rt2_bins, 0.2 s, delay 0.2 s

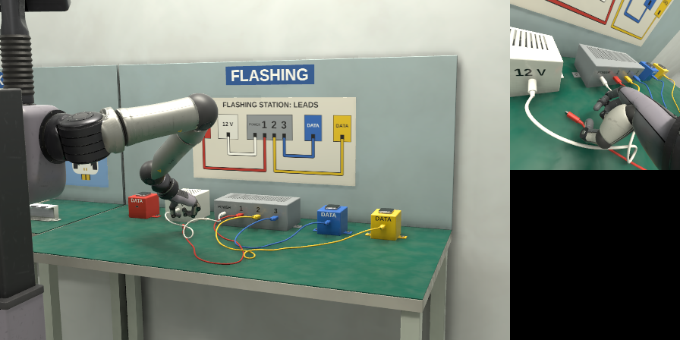R 535 -139 42, 34 26 -90, 61 -80 0, 10, tips 15 23 91, 15 56 91, 5 36 63, -8 34 55. Base. Camera -1023 -1010 452, 91 38 -15, 38 -93 -2

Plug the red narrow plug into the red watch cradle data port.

0 135 132 115 128 127 125 222 128 128 128 128 128 128 128 128 128 128 128 128 128 128 128
